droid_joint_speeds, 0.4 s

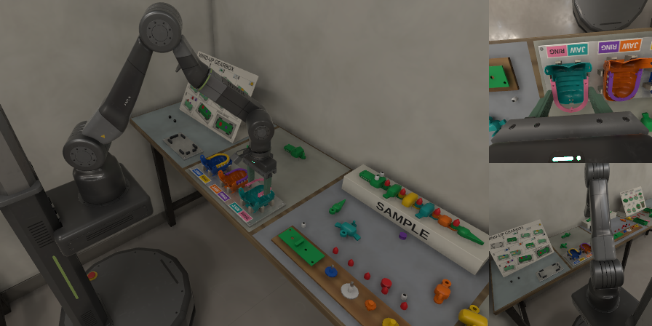R joints 32 46 84 0 50 147, 463 -332 84, 0 0 -100, -1 100 0, 68. Torso joints 442. Base. Camera -87 -967 815, 49 63 -61, 78 -62 -1

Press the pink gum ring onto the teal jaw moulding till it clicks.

[0.00, 0.07, 0.01, 0.00, -0.08, 0.02, 0.47, 0.000, 0.000, 0.000, 0.000]
